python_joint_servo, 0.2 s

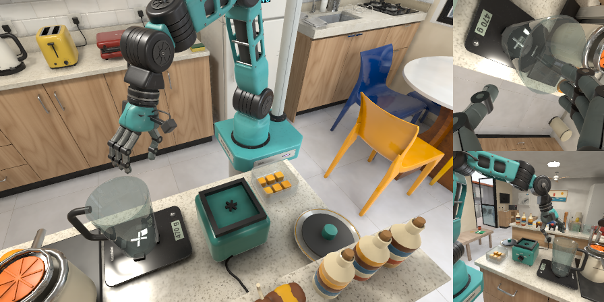R joints 59 10 100 -3 45 -1, 285 -422 1175, 24 -34 -91, 51 -75 42, 64, tips 0 -40 121, 19 39 123, 0 39 123, -19 39 123. Camera 708 -379 1546, -68 27 -68, 38 93 -1
arm.servo_j([1.033, 0.183, 1.739, -0.048, 0.786, -0.022])
arm.gripper.move(0.064)
arm.move_thumb(0.000, -0.040, 0.121)
arm.move_index(0.019, 0.039, 0.123)
arm.move_middle(0.000, 0.039, 0.123)
arm.move_ring(-0.019, 0.039, 0.123)

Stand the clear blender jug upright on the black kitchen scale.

arm.servo_j([1.035, 0.143, 1.744, -0.052, 0.824, -0.021])
arm.gripper.move(0.087)
arm.move_thumb(0.000, -0.053, 0.121)
arm.move_index(0.019, 0.051, 0.123)
arm.move_middle(0.000, 0.051, 0.123)
arm.move_ring(-0.019, 0.052, 0.123)
